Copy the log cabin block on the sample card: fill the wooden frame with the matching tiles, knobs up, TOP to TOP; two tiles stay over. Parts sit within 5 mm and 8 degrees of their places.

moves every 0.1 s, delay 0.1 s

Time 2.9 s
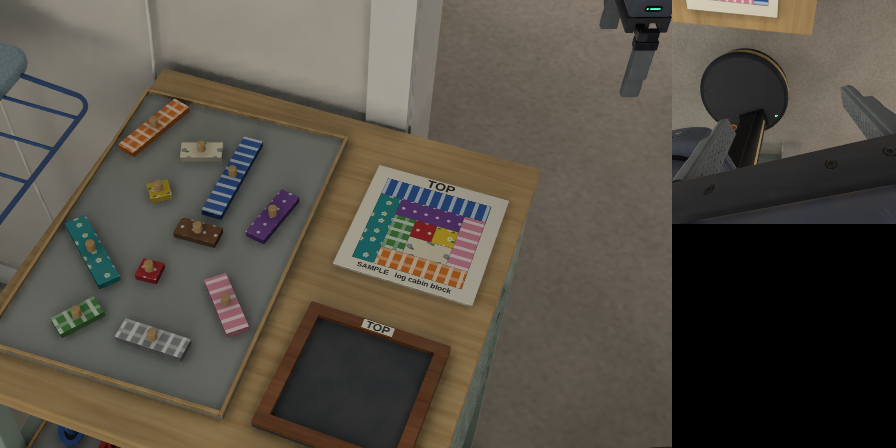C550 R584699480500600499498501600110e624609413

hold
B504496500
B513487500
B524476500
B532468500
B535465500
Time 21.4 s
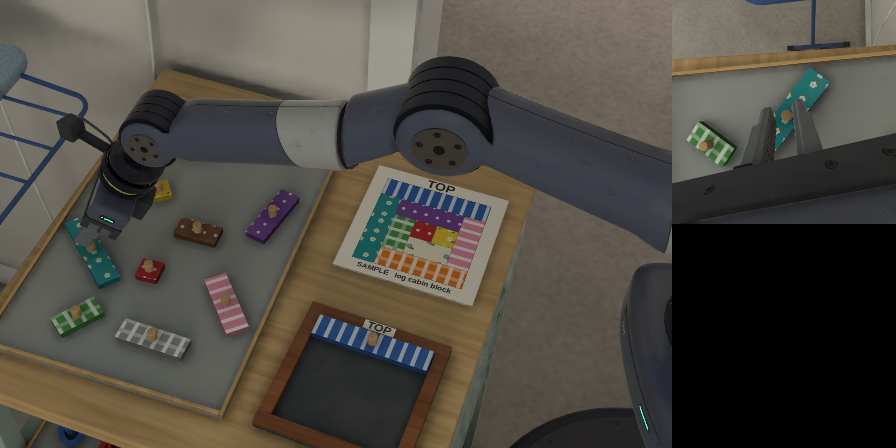C550 R421754461450586506512500599020e528679435

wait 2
R500498499
hold
R501499500
hold
R501500500
R501507500
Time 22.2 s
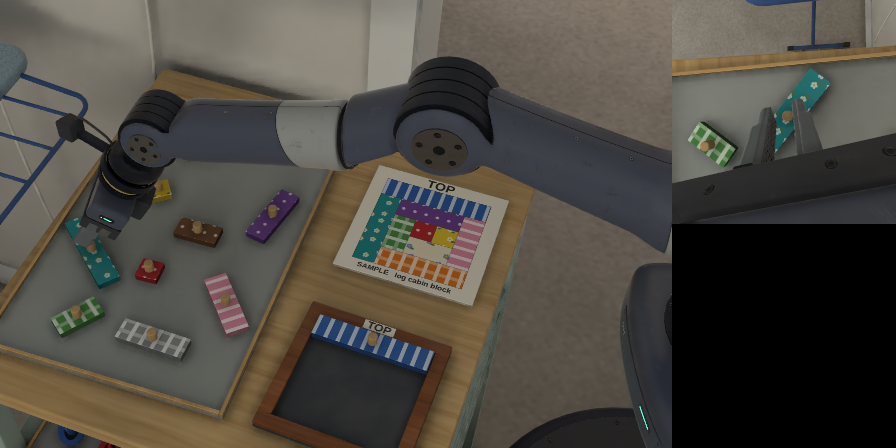C550 R421754460450586506512500599020e528679435

R501514501
R501514501
R501511500
R501505500
hold
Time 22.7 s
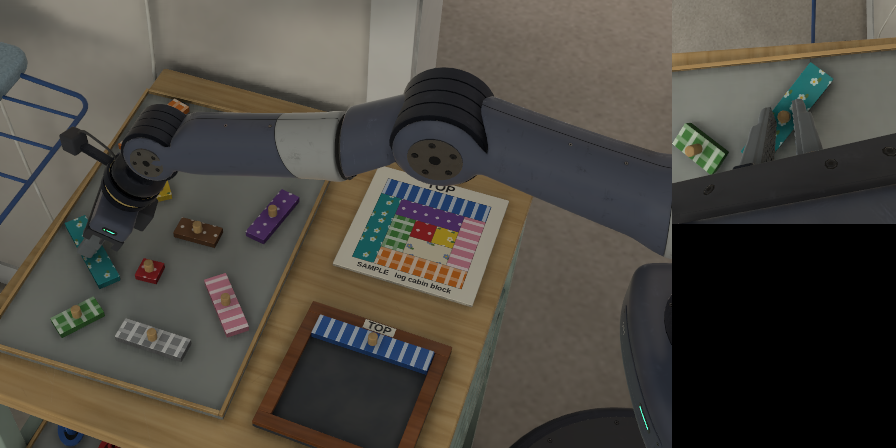C550 R421760461450586506512500599020e528683435

R501499500
hold
hold
hold
R501499500500500500480
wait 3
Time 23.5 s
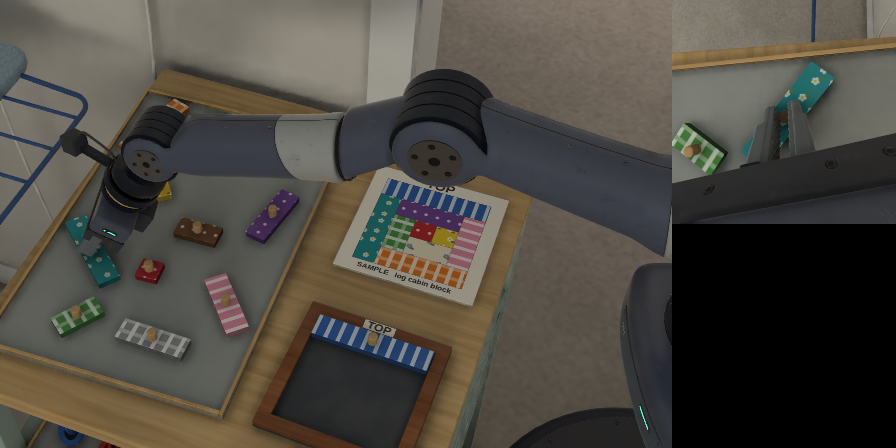C550 R421760461450586506512500599011e528683435

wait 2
R501493500
R501481500
R506474497500501500500
R513475492500504500500
R522483485500508500500
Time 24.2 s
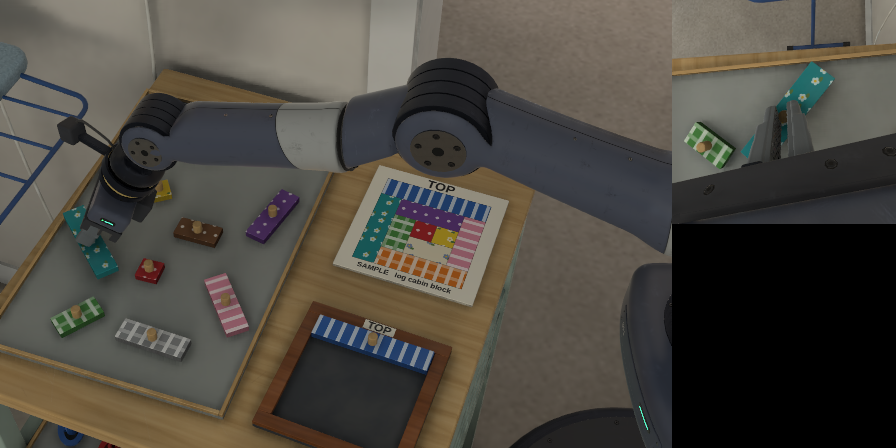C550 R422754460450586506512500599010e529677435

R532491478500512500500
R540497473500514499500
R543499472500515499500
R544500471500515500500
R543500471500515500500
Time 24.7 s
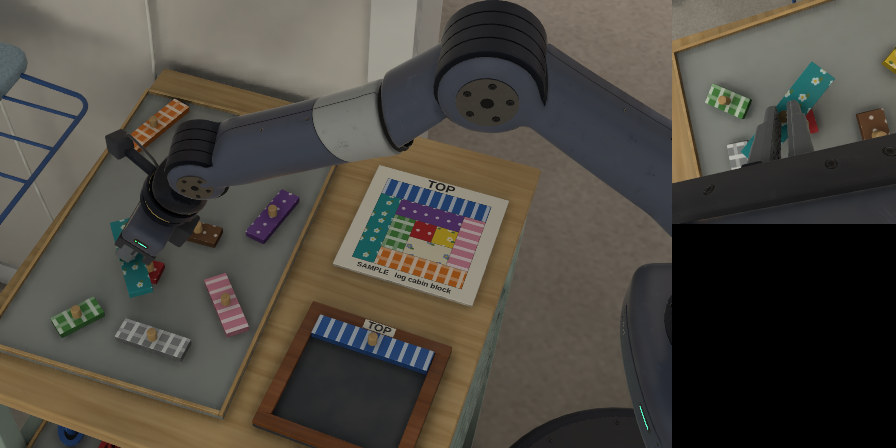C550 R439750448452586518534500594010e536653426

R543500471500516499500
R544500471499516499500
R544499471499516500500
R543499472500516500500
R543500472500517499500
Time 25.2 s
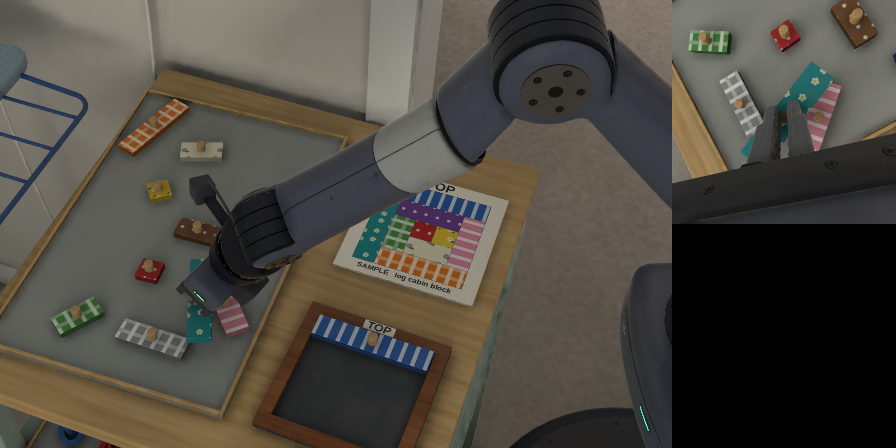C550 R462750432459586530559500580010e545639413

R544500472500517499500
R543501473500516500500
R540503475499515500500
R533505479499512499500
R525508484500509499500
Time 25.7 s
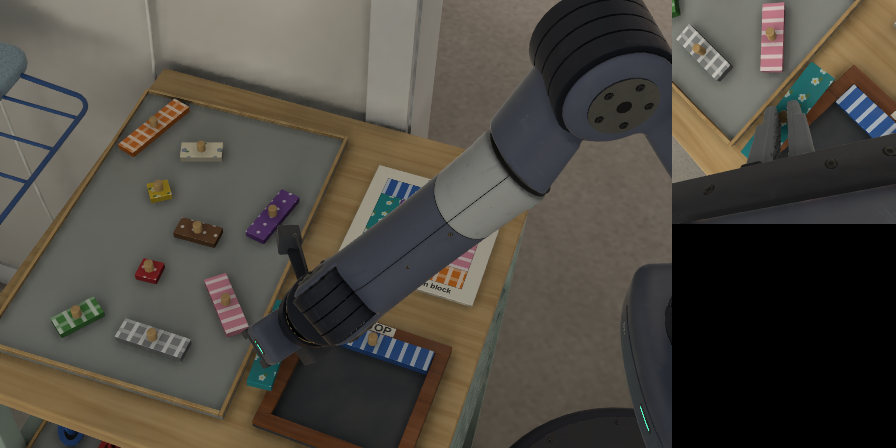C550 R484750417470586541580500560010e552632401

R515507491500506500500
R507504497
hold
hold
hold
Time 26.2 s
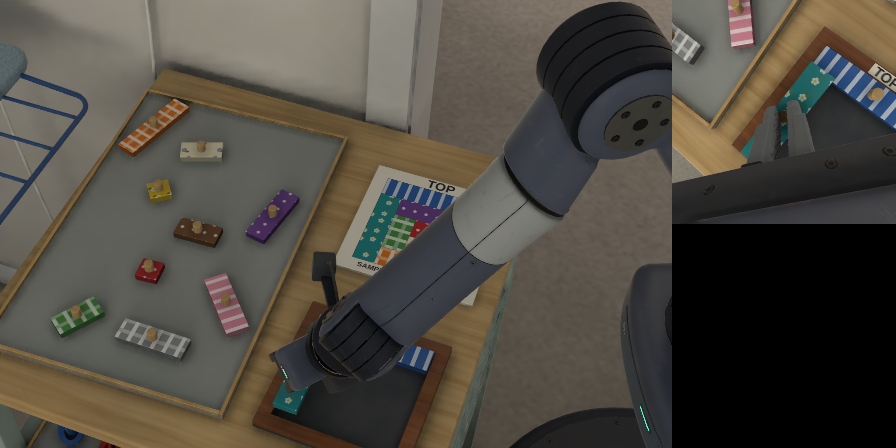C550 R491753412474586544585500552010e553633397

hold
hold
R500500501
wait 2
R501499501
hold
R501500501
R501503500498500500500
R502506499497500501500
R502507500497500501500
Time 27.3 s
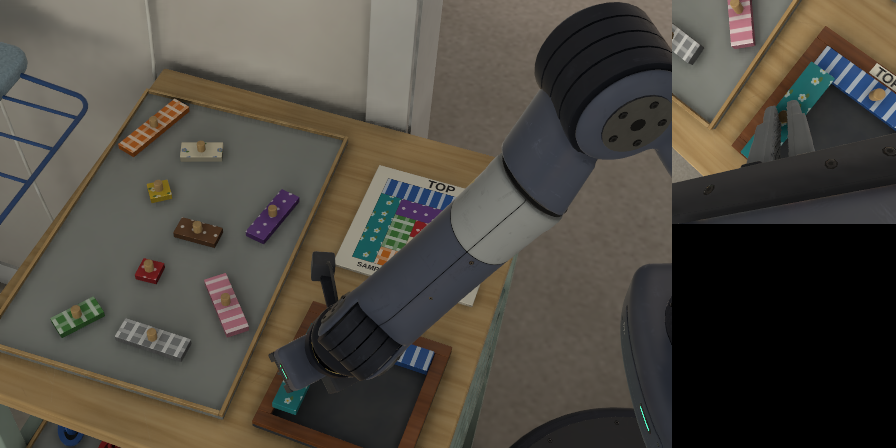C550 R491754412474587543585500552010e552633398

R501507500498500501500
R501506501
R501504501
R501501502
R502500504
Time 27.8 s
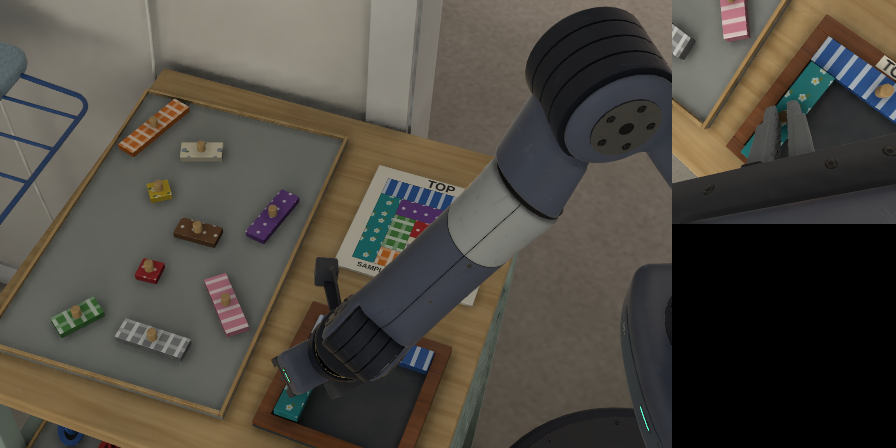C550 R492757412473587540585503552010e551634398

R502501503501500499500
R501503501503500499500
R499504501503500499500
R498503501502500499500
hold
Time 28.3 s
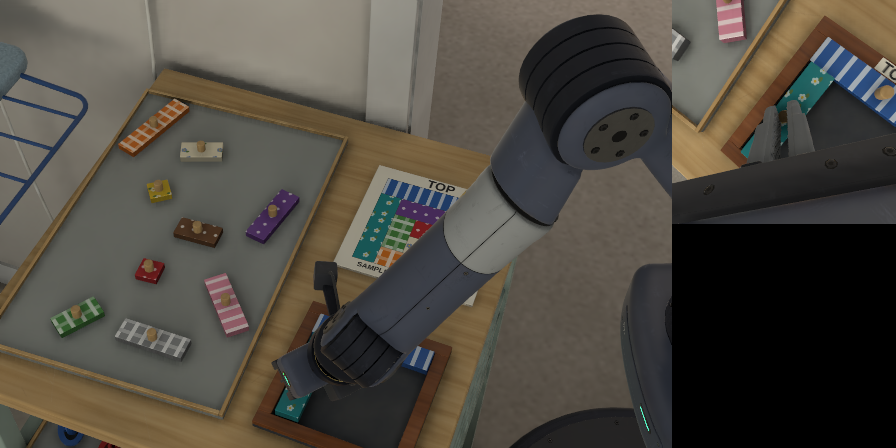C550 R492759413474587543585500552010e549636397

R500500500
hold
hold
hold
R501500501500500500510
hold
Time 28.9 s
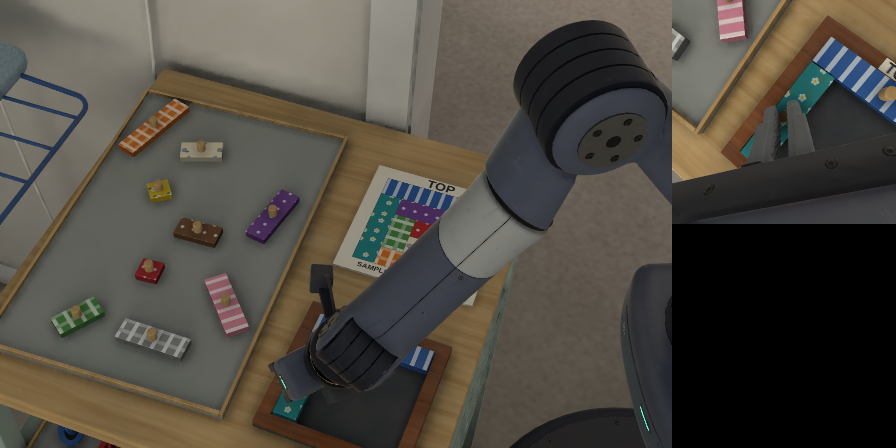C550 R491759413475586544585499552010e549637397

hold
hold
R501493500
R501483500
R498478505500500501500
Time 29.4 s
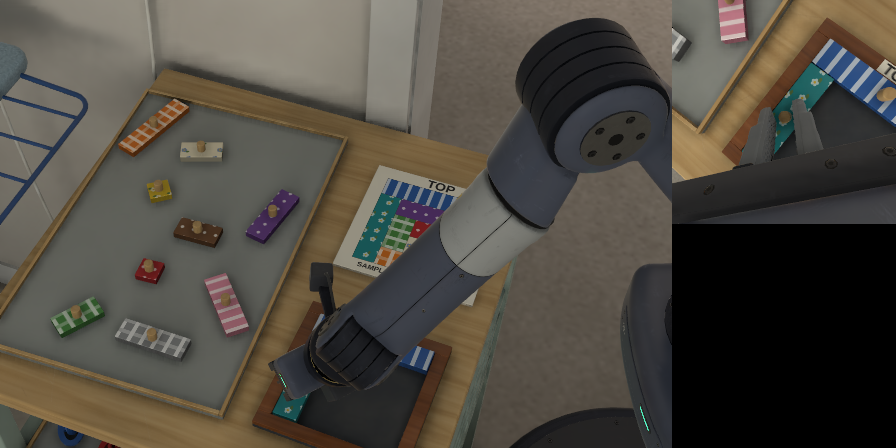C550 R491758413475586544585499552020e549636397

R494480514501498501500
R488486525501497501500
R482493534501496501500
R478498540502495501500
R477500545502494501500
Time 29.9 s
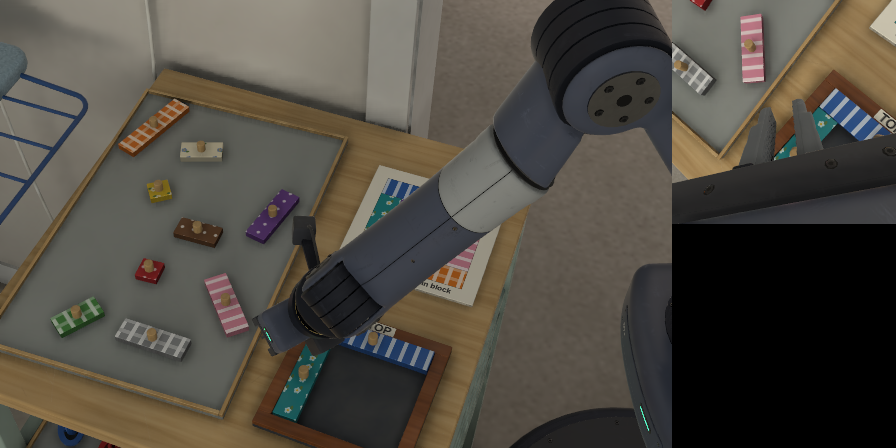C550 R485750425471585544583499556020e552632403

R477500545502494502500
R476499546502494502500
R476499546502493502500
R477499546502493502500
R477499546502494502500
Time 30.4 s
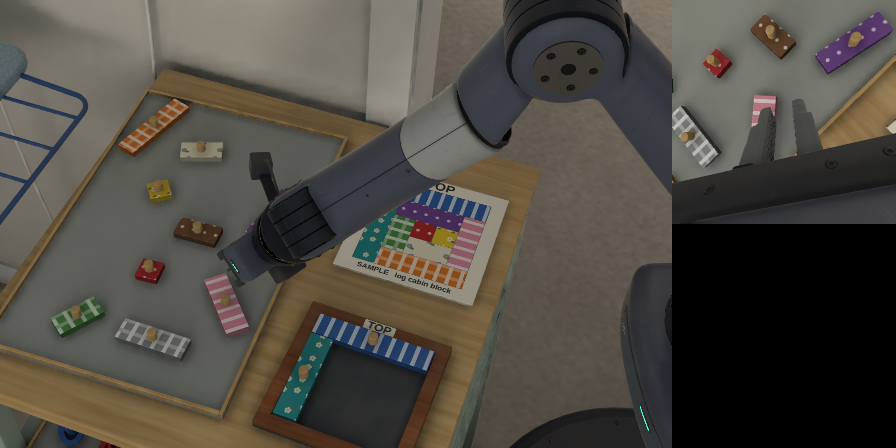C550 R472751450464583543575499566020e547637417

R476499545501494502500
R476499545501494502500
R476498546502494503500
R477499545502494503500
R477499545502494502500
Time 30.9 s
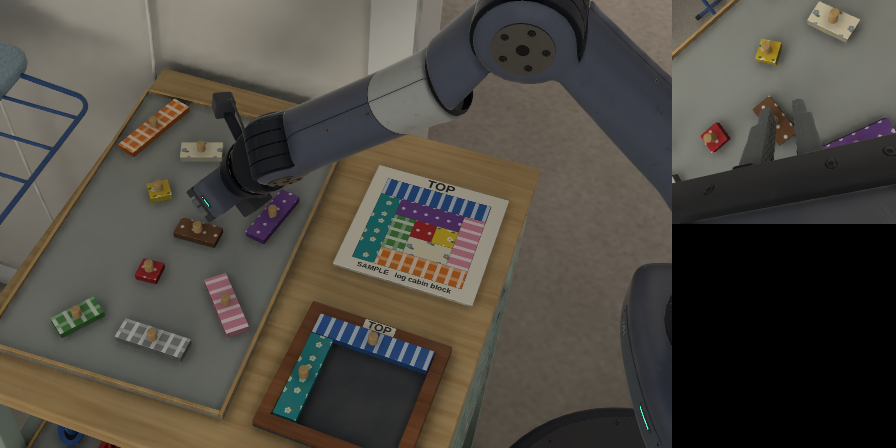C550 R459751475456581540567500574020e543645432

R477499545502494502500
R476498545502494502500
R477498545502494502500
R477499546501494502500
R478500543501494503500
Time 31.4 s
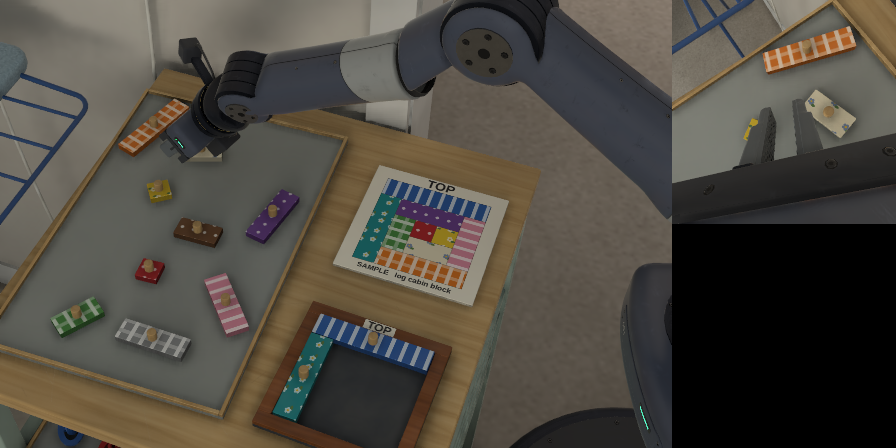C550 R445751500450578537559500581020e540658446

R479501541501494503500
R483503534501495502500
R487506525501497501500
R492505515501498501500
hold
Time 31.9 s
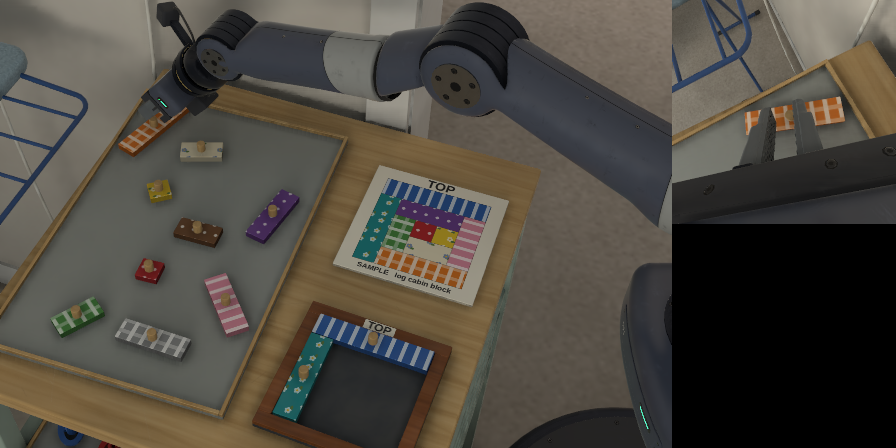C550 R436753518445576533551500586020e537679457

R500499501
hold
hold
R501507499
R501514498
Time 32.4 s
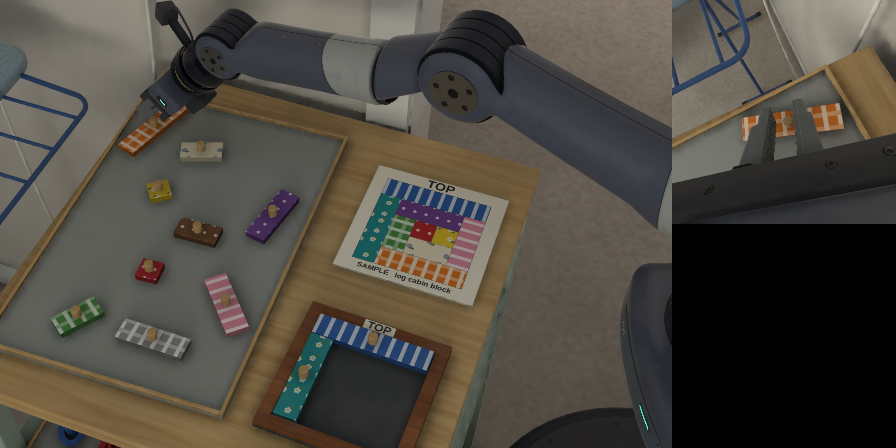C550 R435753519444576533551500586020e537682458

R501516498
R500510499
R500505500
hold
hold
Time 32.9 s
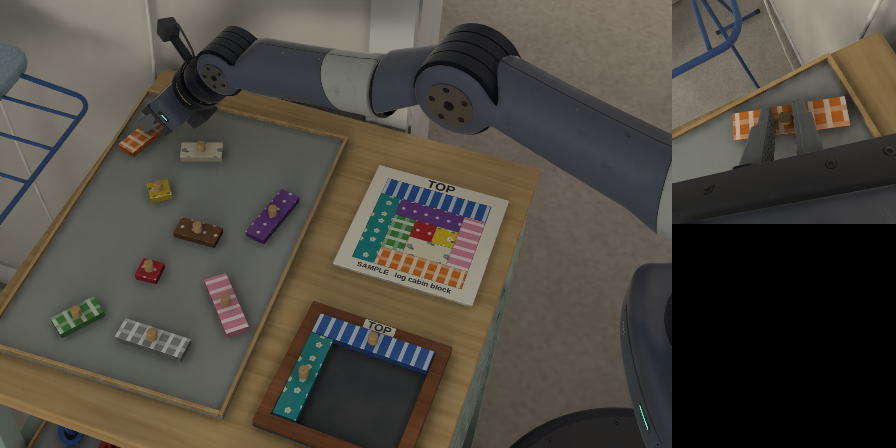C550 R435760519444576533551500586020e536687458

hold
hold
hold
R502498498
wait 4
R501499500500500500480
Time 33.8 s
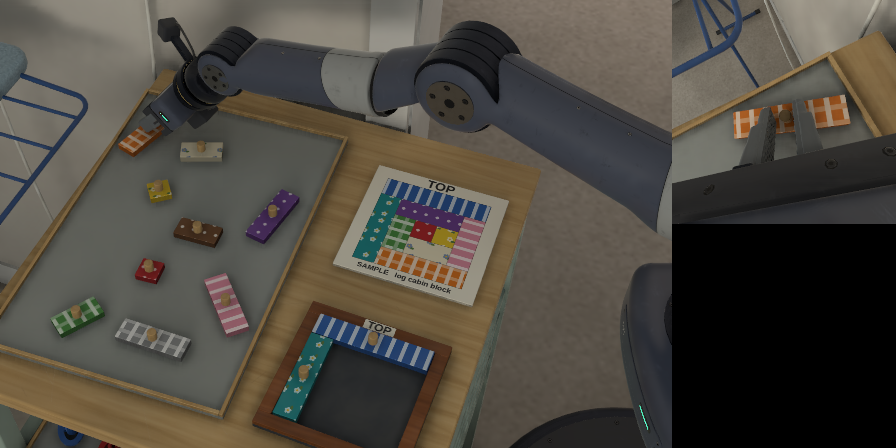C550 R435760518444576533551500586020e537686458

hold
hold
hold
R501497499
R501487499
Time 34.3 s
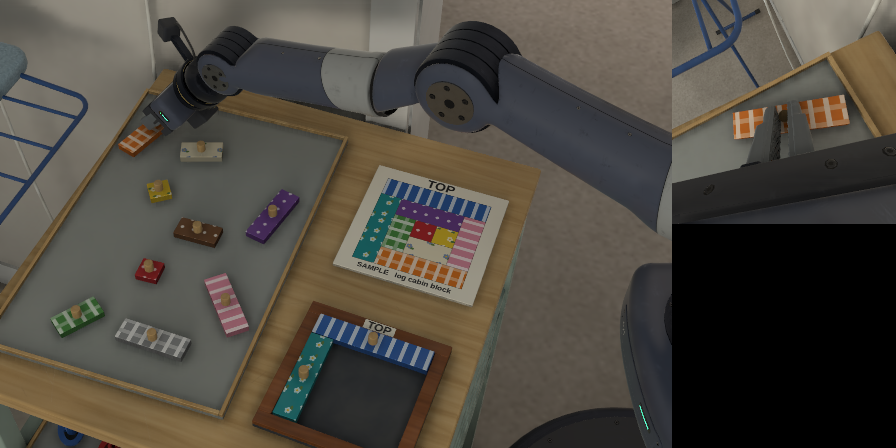C550 R435760518444576533551500586011e537686458

R501476498
R506473491500496500500
R511478482500492500500
R517487472500488500500
R521495463500485500500
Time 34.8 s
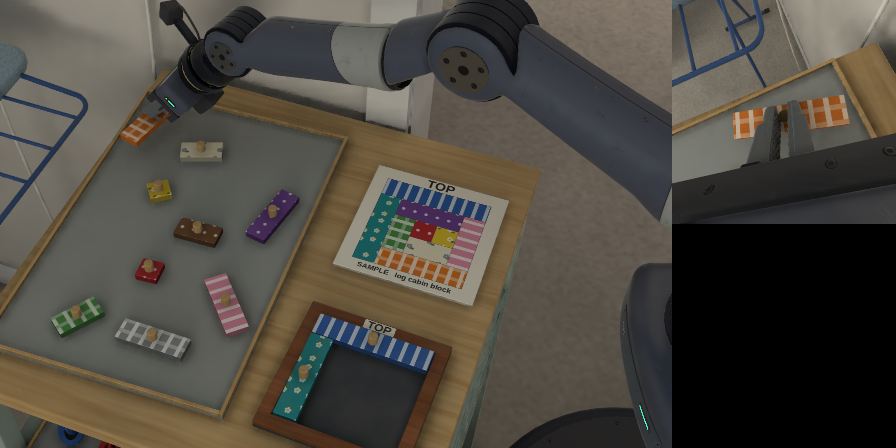C550 R438749513441576528544500590011e539673457

R525498458500483500500
R527499455500481499500
R527500455500480499500
R526500455500480500500
R526499454500480500500
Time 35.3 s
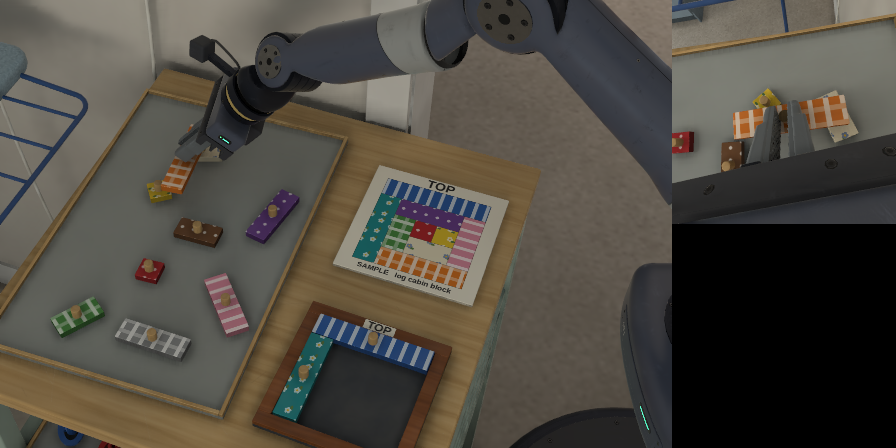C550 R451749489435576508512500599011e546653452

R526499454499481499500
R526500455499481499500
R526500454499480500500
R526499454500480500500
R526499454500480500500
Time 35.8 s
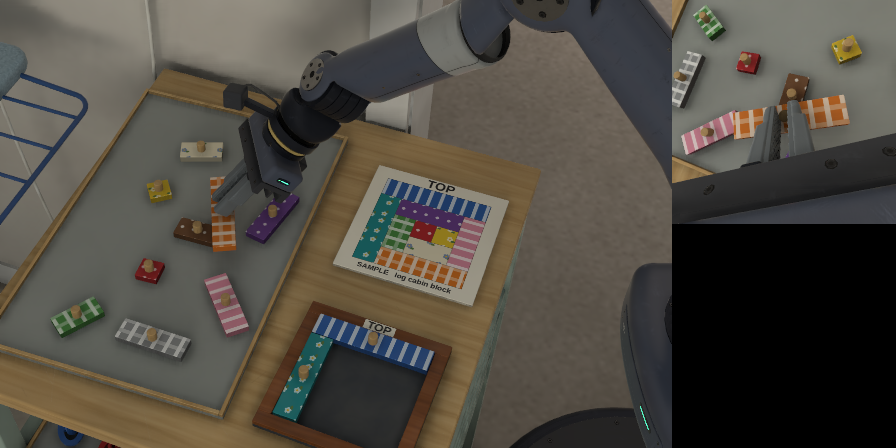C550 R465749465437576485476500597011e551642447

R526500454499480500500
R526500454499480500500
R526499455500480500500
R527500454500480499500
R526500455499481499500
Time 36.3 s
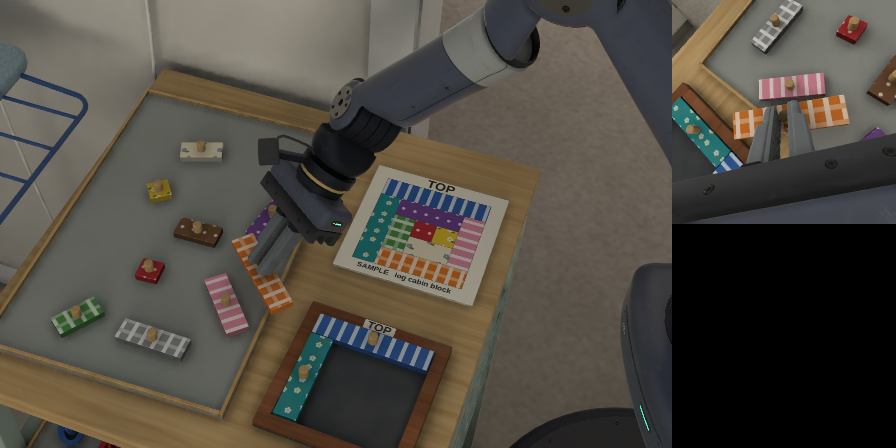C550 R479749440446576463443499582011e554636441

R526500454499480500500
R526499455500480500500
R526499455500481500500
R526499455500481500500
R526500456499481500500
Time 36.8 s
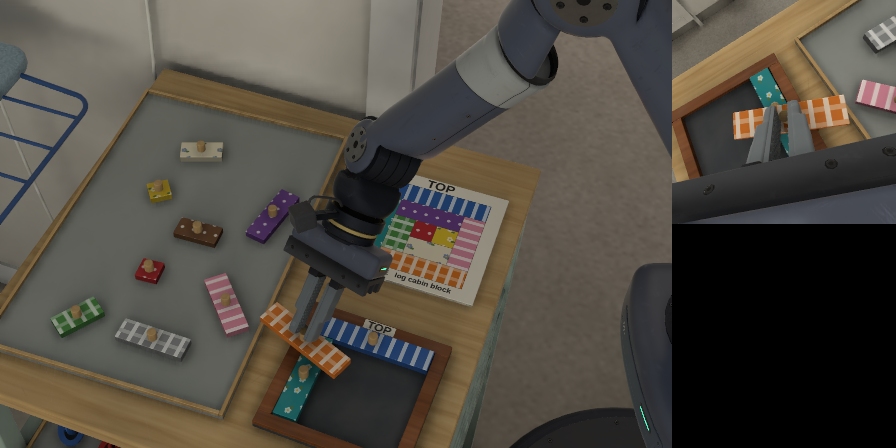C550 R492749415463576447418499557011e555632433

R525501458499482500500
R523503462500484500500
R518506471500487500500
R512508480500491499500
R507506490500495499500
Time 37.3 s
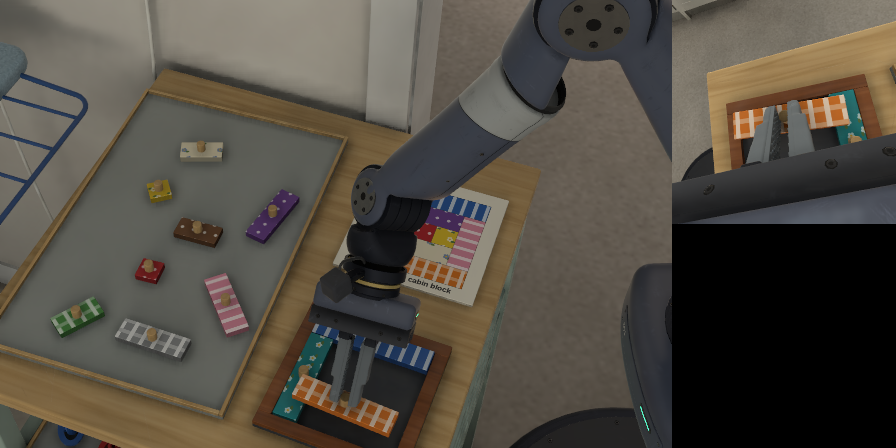C550 R503751395480576438405499530011e554631424

hold
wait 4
R500500501
hold
hold
hold
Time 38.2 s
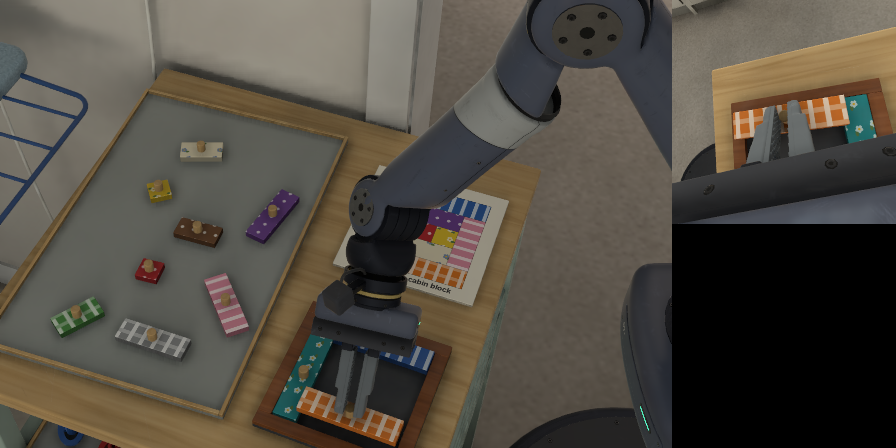C550 R504752394482576438404500528011e552632423

R501503500498500499500
R502507499497500498500
R501508499498500497500
R501507499
R501506500
R501504501
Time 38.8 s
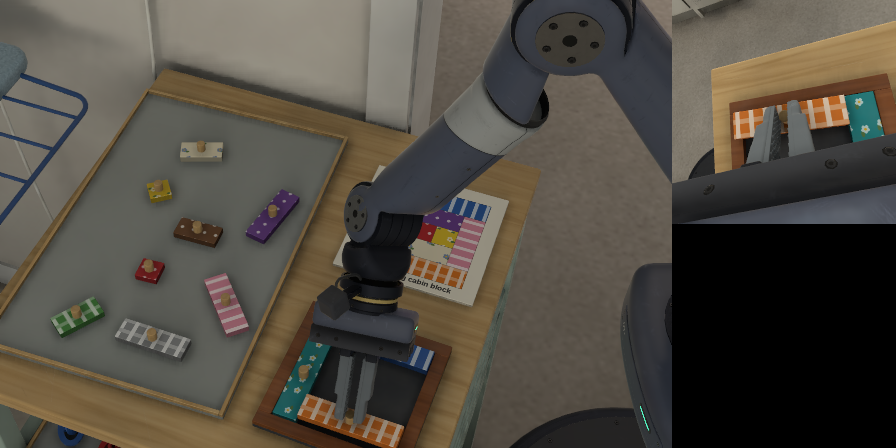C550 R504755393485575435404504528011e549636424

R499502501
R498500501
R499501501501500501500
R500503501501500503500
R500504499501500503500
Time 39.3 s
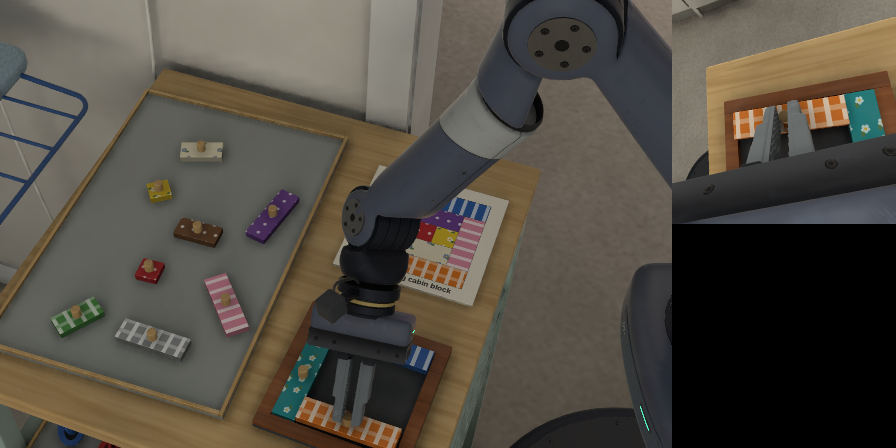C550 R504757394484575436404503528011e548637424

R500503497501501502500
hold
R501500500
R501500501
hold
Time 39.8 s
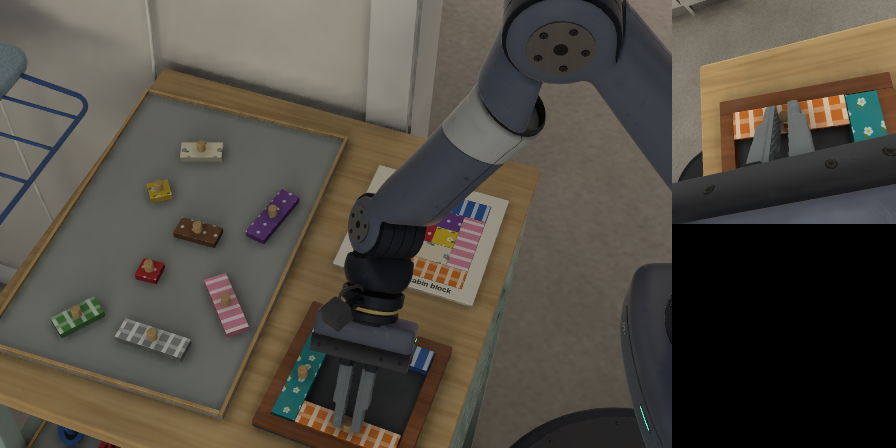C550 R504759393481575437404500528011e548637424

hold
R501500500500499500510
hold
hold
hold
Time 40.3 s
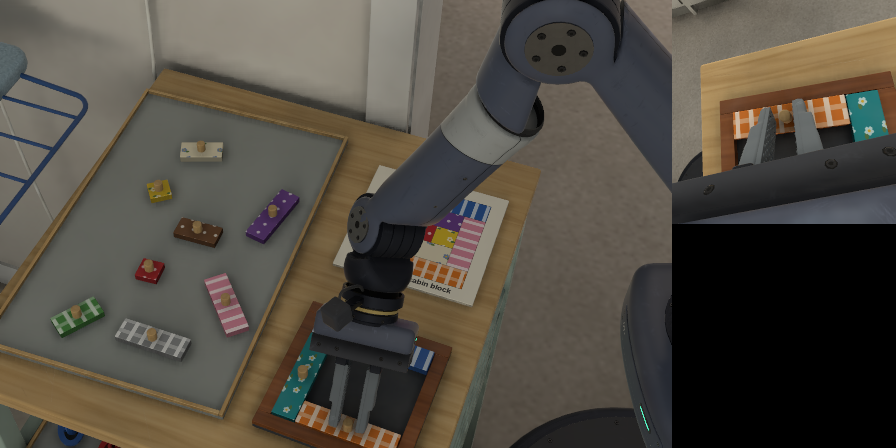C550 R504759393482575437404500528021e547637424

R500493500
R500483500
R498481504502502500500
R492487511504503499500
R484493520508505498500
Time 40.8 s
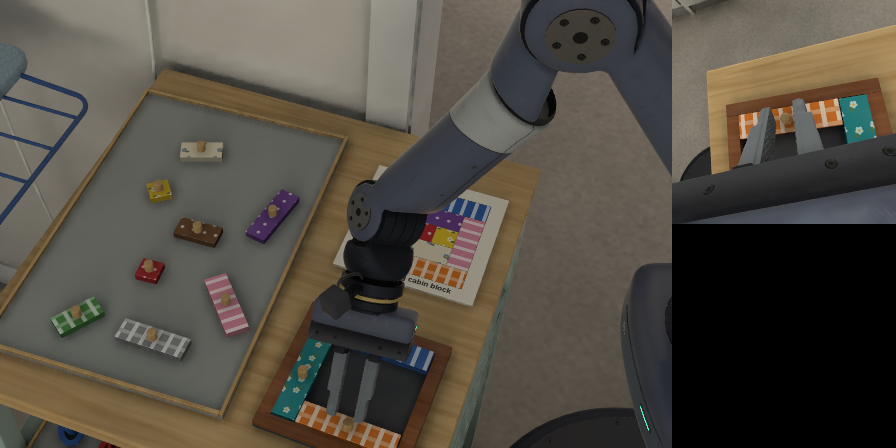C550 R503753394481577439404500529021e551634423

R477497528512507496500
R473499533514509495500
R471500536515509494500
R470499537516510494500
R469499537516510493500
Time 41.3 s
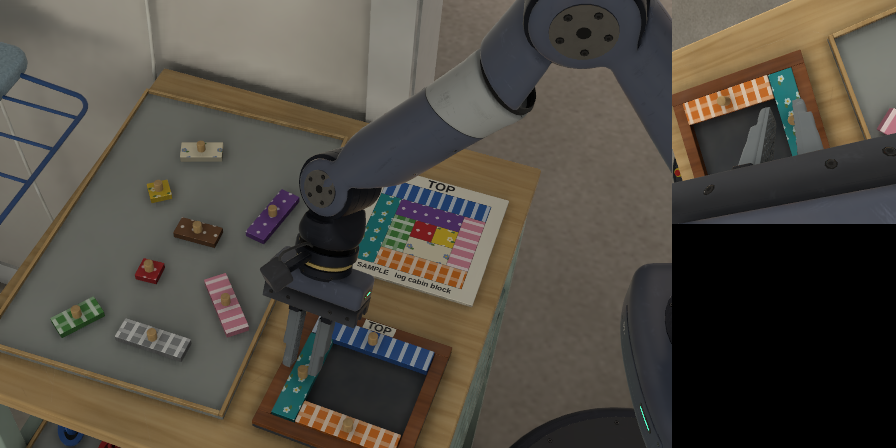C550 R489752411482590461409500542021e552633424

R469500537515510492500
R470500538515510492500
R471500536514510492500
R473502534513509491500
R478505528511507492500
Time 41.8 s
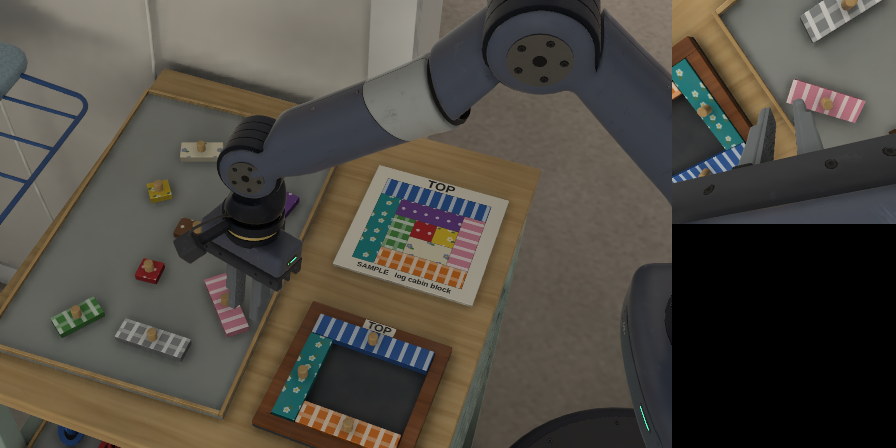C550 R473752431492599489419500558021e544641425

R484507521508506494500
R491506512505504497500
R497503505
hold
hold
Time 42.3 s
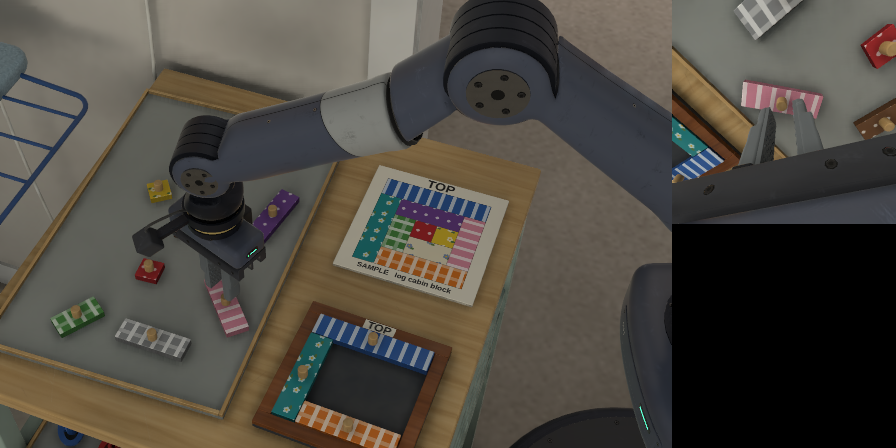C550 R467755439500600500423500564021e537652426

hold
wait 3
R501507499
R502514498
R502515499
R501511500
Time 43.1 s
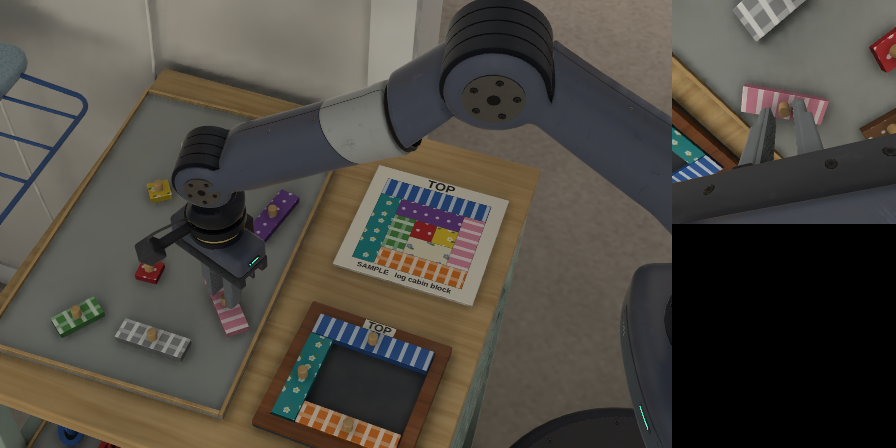C550 R467759438500600500423500564021e536653426

hold
hold
R501499500
hold
R501499500500500500480
hold
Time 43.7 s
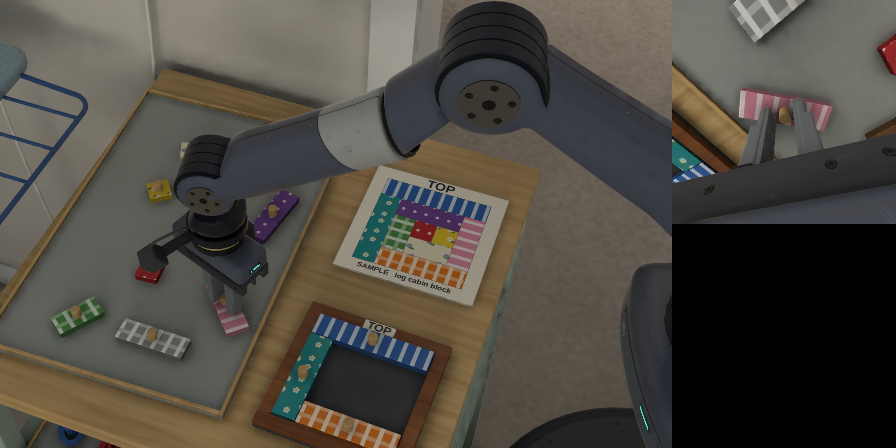C550 R467761438500600500423500564021e535655426

hold
hold
R501497500
R501487501
R502477500
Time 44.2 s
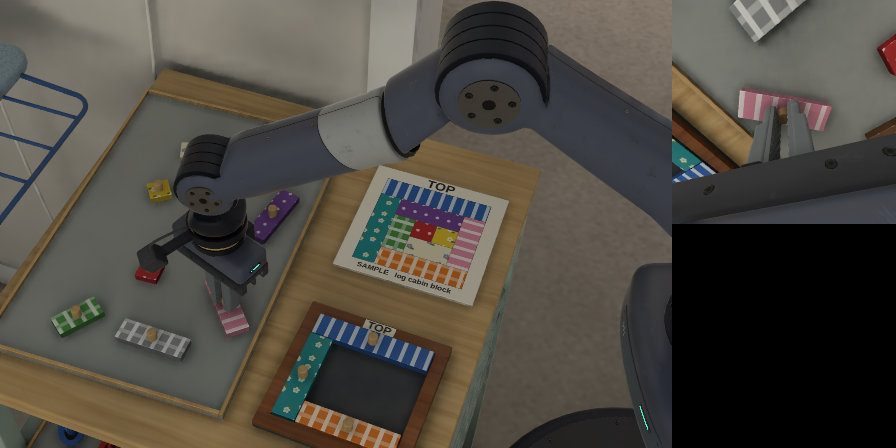C550 R467761438500600500423500564011e536654426

R509475495500503500500
R518479488500507500500
R528487482500511500500
R536495477500515499500
R542499474500517499500
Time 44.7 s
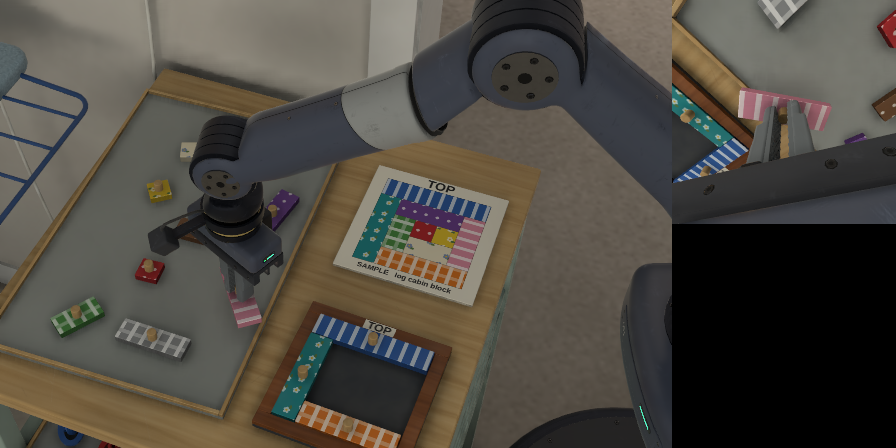C550 R474751434499600500430500572011e542643423

R545499473500518500500
R545499472499518500500
R545499472499518500500
R544499472500518500500
R544499472500518500500
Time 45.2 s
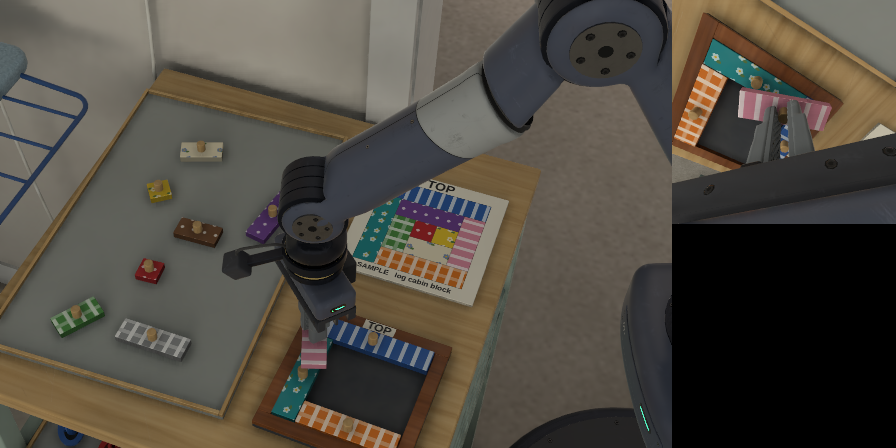C550 R497751418499600500458500591011e554630415

R542501474499517499500
R538503477499515499500
R529506482499512500500
R521508487500509500500
R511505494
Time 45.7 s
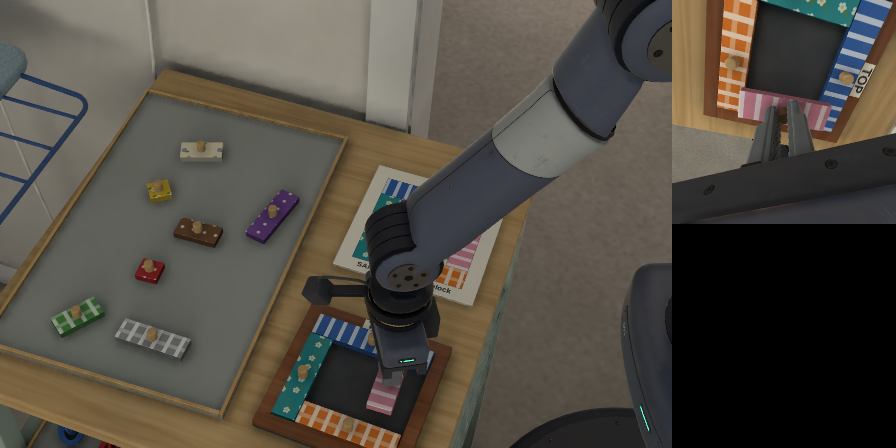C550 R517752405500600500486500599011e563623408

hold
R501500500
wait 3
R500499501
R500500502
hold
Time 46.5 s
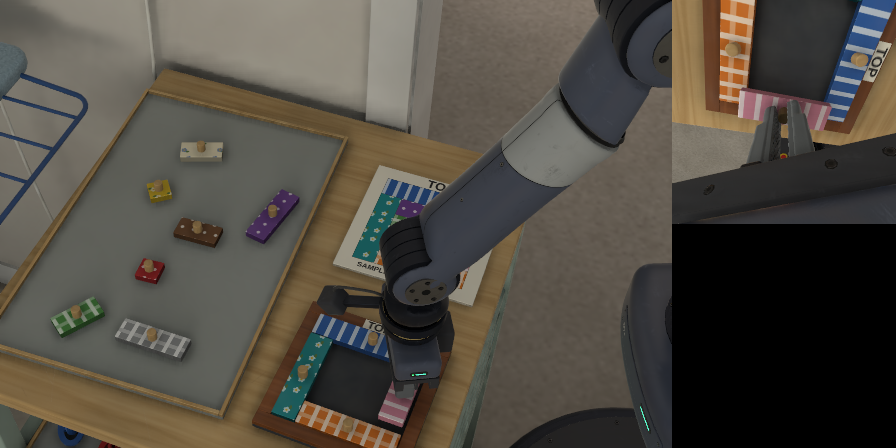C550 R520754403500600500490500599011e563623407

hold
hold
R500503501496500502500
R500507501493501503500
R500509502493501502500
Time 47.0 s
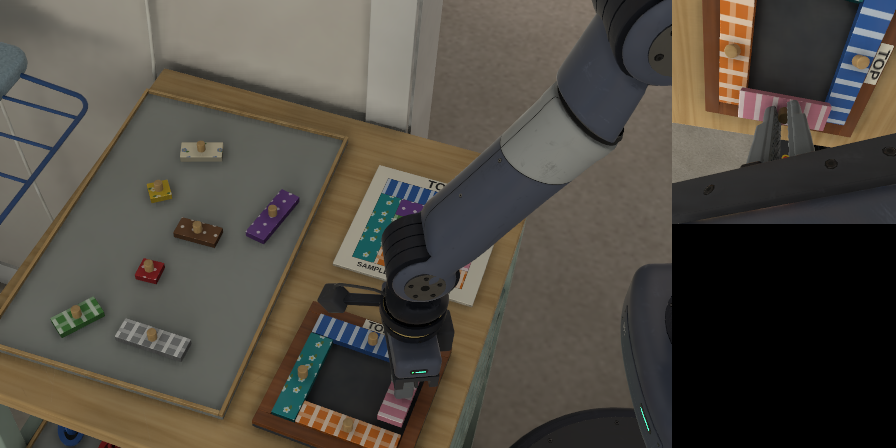C550 R520755404498600497490503599011e563623408

R500508501495500502500
R501506500
R501504500
R501502502
R502501503
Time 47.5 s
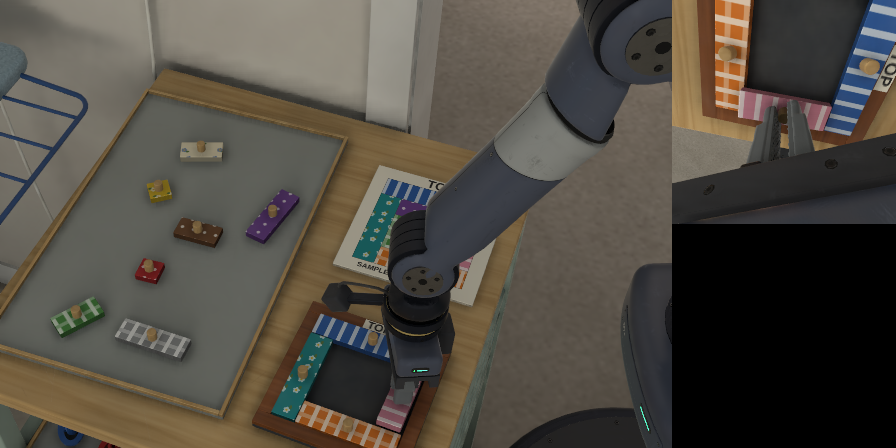C550 R520759404496600491490509599011e560625410

R502502502503500498500
R501504501506500497500
R502505500506500498500
R503503499504500499500
R503502499502500499500
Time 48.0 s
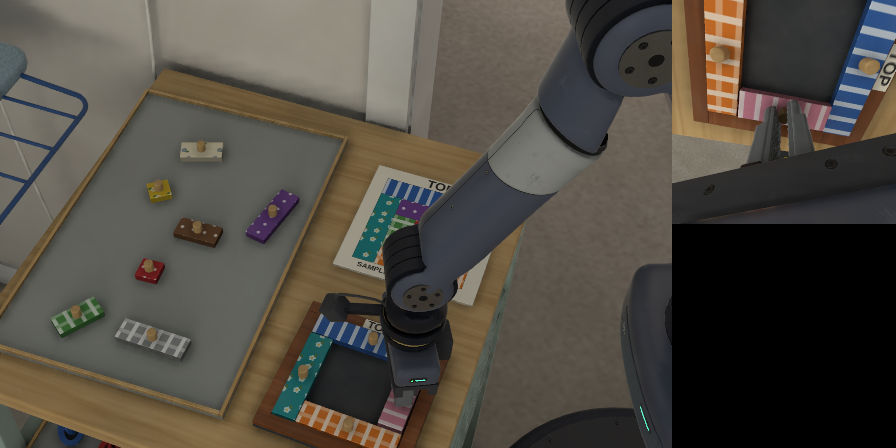C550 R520761404499600498490502599011e558626408

R501501500
hold
R500500500500500500500
hold
hold
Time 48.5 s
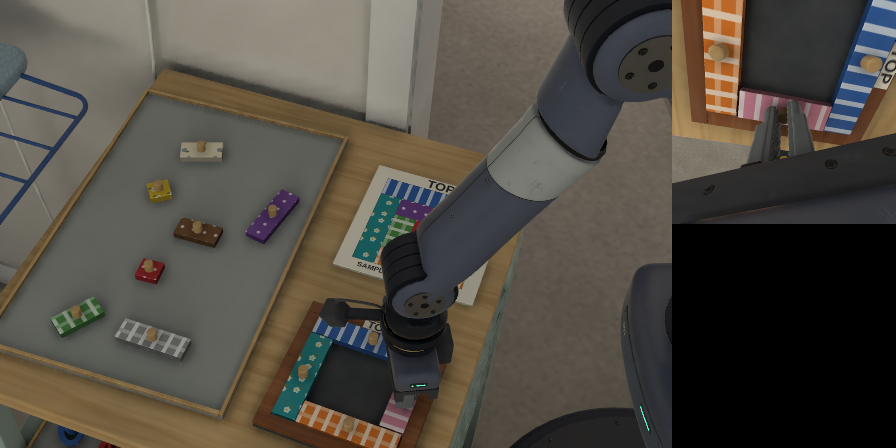C550 R521761404500600500490500600011e558627407

R501500500500500500510
hold
hold
hold
R500498501
R500489501
